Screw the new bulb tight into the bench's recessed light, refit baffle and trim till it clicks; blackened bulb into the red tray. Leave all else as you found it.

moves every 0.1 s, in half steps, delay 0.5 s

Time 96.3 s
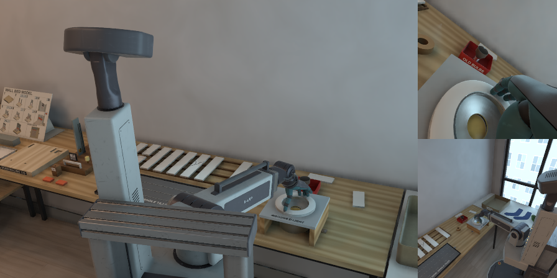C526 R573773659500600499562500579093t514476616i521608615m504618614r488616612l471612590e543720617

R515416512507500497500t500490493i500512493m500507496r500505496
R523404517509500495500
R532410524510500492500r500501499
R530430523510500492500
R521452518509500495500
R512476508
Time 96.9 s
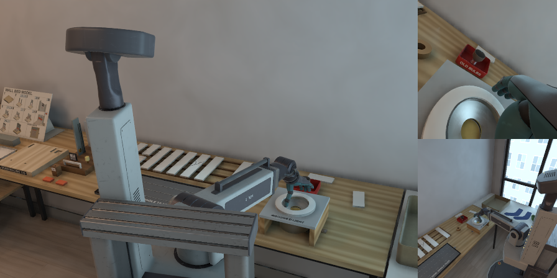C526 R574766660500600500562500579093t516477616i521617610m504620613r488622609l471616587e544716617

R504492505
hold
R501502502
hold
hold
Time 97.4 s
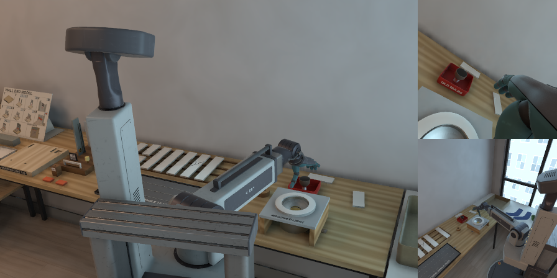C526 R580747665506600508561490578093t515471611i521621607m504623611r488623607l470617585e547702618

hold
hold
hold
hold
hold
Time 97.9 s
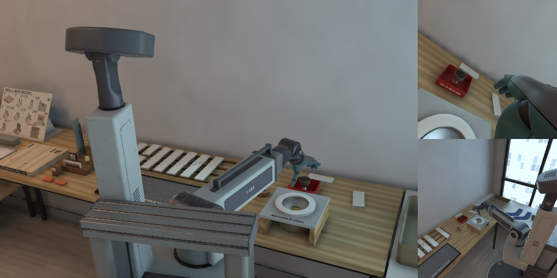C526 R580747665506599508561490578093t515471611i521621607m504623611r488623607l470617585e548701618

hold
hold
hold
hold
hold
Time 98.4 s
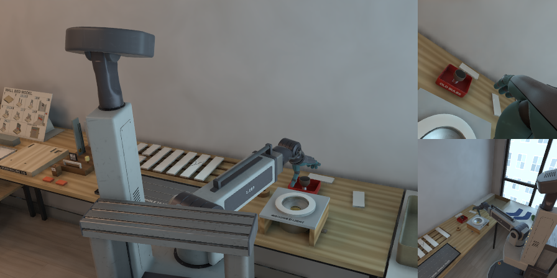C526 R580747665506599508561490578093t515471611i521621607m504623611r488623607l470617585e548701618

done
